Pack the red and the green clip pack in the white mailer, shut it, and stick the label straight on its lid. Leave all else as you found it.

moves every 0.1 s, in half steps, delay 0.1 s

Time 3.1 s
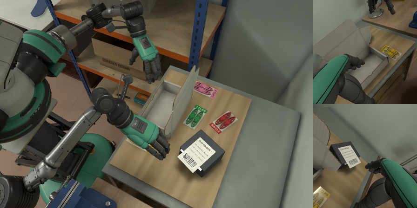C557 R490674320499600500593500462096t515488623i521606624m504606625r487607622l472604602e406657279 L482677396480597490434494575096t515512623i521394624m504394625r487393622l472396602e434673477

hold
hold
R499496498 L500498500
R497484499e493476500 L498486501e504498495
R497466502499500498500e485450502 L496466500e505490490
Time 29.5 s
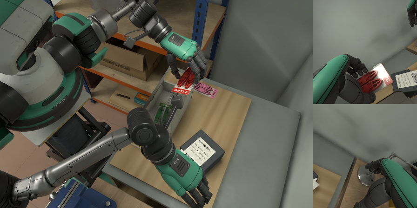C557 R514653284499600500580501440096t515488623i521606624m504606625r487607622l472604602e416628271 L521642358526594477421535551052t515489625i521423626m504423625r487423622l472426609e488640460

B491498505
B476494512
B462490519
B457489522
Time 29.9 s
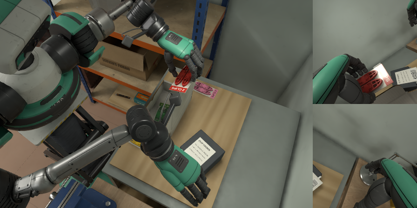C557 R510654290498600501582502443096t515488623i521606624m504606625r487607622l472604602e411628276 L515643365526594479419534549052t515489625i521423626m504423625r487423622l472426609e476640467

B461490520
B474493514
L515508491
hold
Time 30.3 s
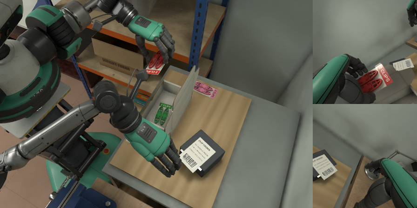C557 R498652301500600500585500447096t515488623i521606624m504606625r487607622l472604602e403628281 L500642376529593479418535545052t515489625i521423626m504423625r487423622l472426609e460640475

hold
hold
hold
hold
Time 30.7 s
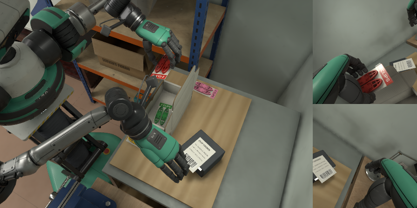C557 R501653300499600500585501447096t515488623i521606624m504606625r487607622l472604602e404628281 L503642375528594479418534545052t515489625i521423626m504423625r487423622l472426609e461640474

hold
hold
hold
hold
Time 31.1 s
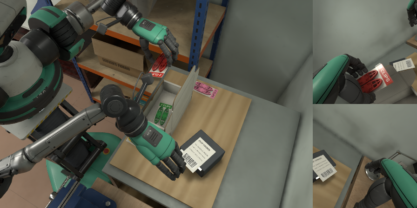C557 R500653300499600500585501447096t515488623i521606624m504606625r487607622l472604602e404628281 L502643375528594479418534545052t515489625i521423626m504423625r487423622l472426609e461640474

L498518504502500503500
L500544507504500507500
L506578510506500513500
L512606512510500520500
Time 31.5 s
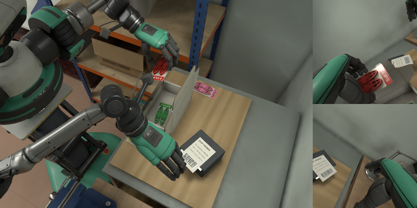C557 R500653301499600500585501447096t515488623i521606624m504606625r487607622l472604602e404628281 L502652376523596482416529546052t515489625i521423626m504423625r487423622l472426609e460642476

L513622506512500523500
L512624500513500525500
L508622498514500522500
L507616496511500519500
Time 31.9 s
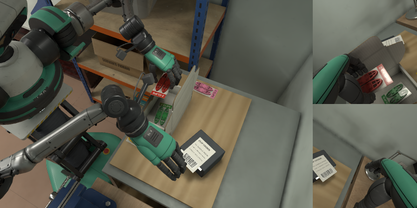C557 R500653301499600500585501447096t515488623i521606624m504606625r487607622l472604602e404628281 L504682377503600492412507548052t515489625i521423626m504423625r487423622l472426609e460646475

L505608497508500514500
L503600498504500507500
L502592499
L500582500500500500500
